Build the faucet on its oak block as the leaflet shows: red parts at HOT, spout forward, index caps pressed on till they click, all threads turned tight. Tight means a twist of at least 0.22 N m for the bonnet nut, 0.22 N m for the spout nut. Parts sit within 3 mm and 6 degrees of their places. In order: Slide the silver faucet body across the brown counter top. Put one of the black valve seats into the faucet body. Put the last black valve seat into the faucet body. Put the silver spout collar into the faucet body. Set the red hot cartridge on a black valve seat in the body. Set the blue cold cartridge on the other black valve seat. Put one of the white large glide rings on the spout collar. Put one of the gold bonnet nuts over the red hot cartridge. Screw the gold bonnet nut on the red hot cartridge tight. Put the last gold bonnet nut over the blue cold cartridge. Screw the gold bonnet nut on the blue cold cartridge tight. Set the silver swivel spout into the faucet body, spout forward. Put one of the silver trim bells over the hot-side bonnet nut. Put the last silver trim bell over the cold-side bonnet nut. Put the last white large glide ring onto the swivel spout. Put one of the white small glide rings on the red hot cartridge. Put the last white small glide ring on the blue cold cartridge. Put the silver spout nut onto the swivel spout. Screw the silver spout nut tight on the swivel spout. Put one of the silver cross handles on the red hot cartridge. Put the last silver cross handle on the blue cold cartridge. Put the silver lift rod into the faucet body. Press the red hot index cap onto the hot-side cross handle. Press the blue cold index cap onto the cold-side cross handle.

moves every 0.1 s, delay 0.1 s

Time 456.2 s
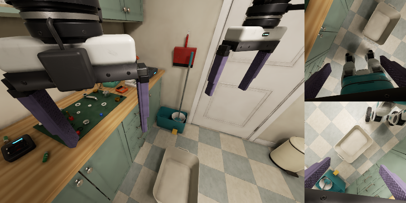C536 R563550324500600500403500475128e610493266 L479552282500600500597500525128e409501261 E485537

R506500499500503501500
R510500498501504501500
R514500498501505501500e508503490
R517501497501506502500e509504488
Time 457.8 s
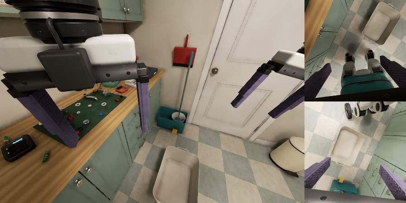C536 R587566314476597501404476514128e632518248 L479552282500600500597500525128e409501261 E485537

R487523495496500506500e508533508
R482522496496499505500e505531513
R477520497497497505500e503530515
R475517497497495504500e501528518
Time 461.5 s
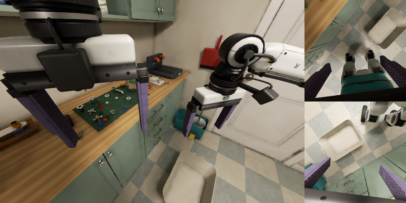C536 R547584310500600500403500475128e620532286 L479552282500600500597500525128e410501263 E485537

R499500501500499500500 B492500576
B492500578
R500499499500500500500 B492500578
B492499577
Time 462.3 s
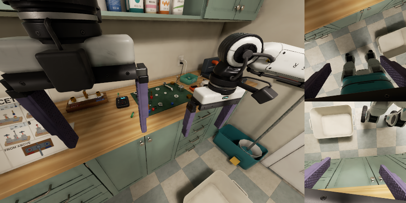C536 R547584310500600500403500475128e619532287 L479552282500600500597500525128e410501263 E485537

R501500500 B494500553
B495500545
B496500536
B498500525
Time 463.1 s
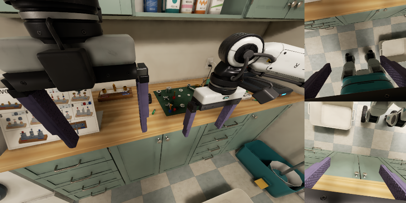C536 R547584310500600500403500475128e617532289 L479552283500600500597500525128e409501260 E485537

B535499480
B546499474
L500501503 B554499469
R500501500500501500500 B559498466
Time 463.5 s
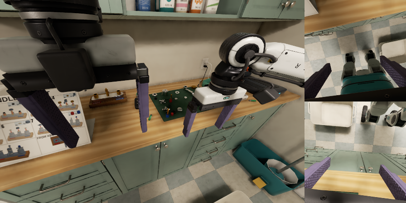C536 R547584310500600500403500475128e618532289 L479552283500600500597500525128e409501261 E485537

B560498466
B558498467
B552499470
B542499475
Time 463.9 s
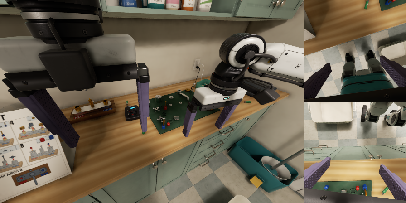C537 R547584309500600500403500475128e618532287 L479553283500600500597500525128e409501256 E485537

B531499482
B518500490
R500499499 B506500498
B499500507
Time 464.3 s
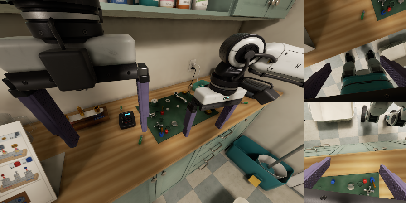C537 R547584309500600500403500475128e618532288 L479553282500600500597500525128e409501260 E485537

B498500516
B500500525
L499500501 B501500534
R499500501 L499500500 B501500543
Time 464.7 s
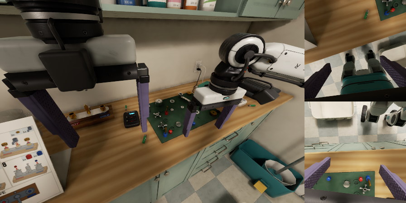C537 R547584309500600500403500475128e618532289 L479552283500600500597500525128e409501260 E485537

R499500500500499500500 L499500499 B500500551
B500500558
B500500563
B500500568
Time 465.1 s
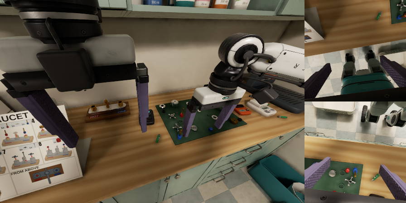C536 R547584310500600500403500474128e619532286 L479552282500600500597500525128e410501263 E485537

B500500573
B500500577
B500500579
B500500580
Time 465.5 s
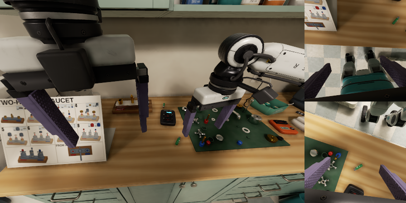C536 R547584310500600500403500475128e620532285 L479552282500600500597500525128e410501263 E485537

B500500579
B500500578
B500500576
B500500573
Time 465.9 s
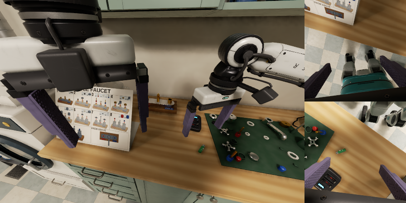C536 R547584310500600500403500475128e620532286 L479552282500600500597500525128e410501263 E485537

B500500568
B500500563
B500500556
B500500549
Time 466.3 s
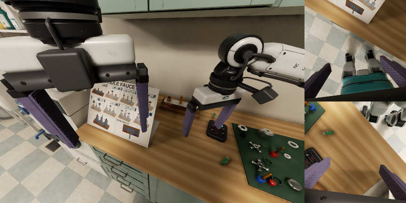C536 R547584310500600500403500475128e619532287 L479552282500600500597500525128e410501263 E485537

B500500542
B500500533
B500500524
B500500515
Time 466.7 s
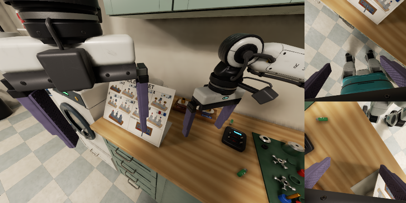C536 R547584310500600500403500475128e618532288 L479552282500600500597500525128e409501261 E485537

R501500499 L501500500
hold
hold
hold
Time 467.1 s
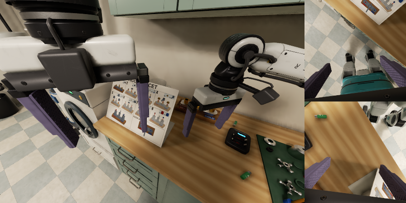C536 R547584309500600500403500475128e618532289 L479552282500600500597500525128e409501261 E485537

hold
E492500
E471501
E439503
E405505
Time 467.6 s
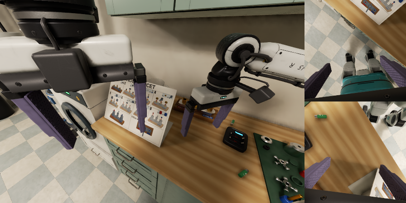C537 R544584311500600500404500471128e615532293 L477552282500600500596500529128e408501257 E483537

E379506
E365507
E366507
E380506
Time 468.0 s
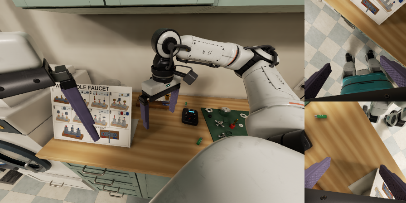C538 R502583322500600500428500431128e573531338 L455552265500600500572500569128e405500212 E456538

E407505
E443503
hold
hold
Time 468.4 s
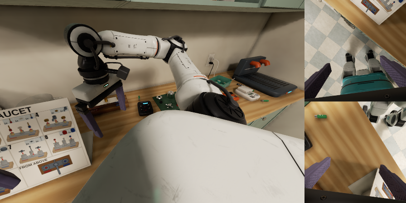C539 R461583313500600500465500406128e518531359 L444551242500600500535500594128e421500172 E431539

hold
hold
hold
hold
R495501508499507501460
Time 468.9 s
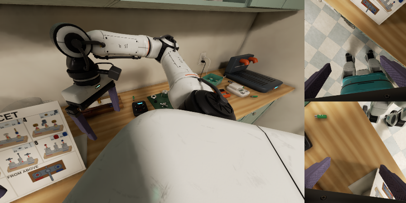C539 R458583311500600500468500405128e514531359 L443551240500600500532500595128e423500169 E429539

R489502517499515502460
R484503526498524503460
R480504531497530503500
R477504535496533503500
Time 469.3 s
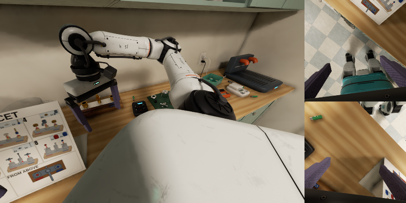C539 R452584320497600498444496418120e516533360 L443551240500600500532500595128e423500169 E429539

R476505537495534504460
R475504538495534504460
R475504538495535503460e501500500
R475504537494535502460
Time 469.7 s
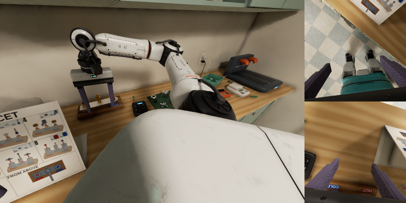C539 R440586338489599492408487464063e519535360 L443551240500600500532500595128e423500169 E429539

R475504537494534502477
R476504537493534502500
R475504538492534502500
R475504537492534502500
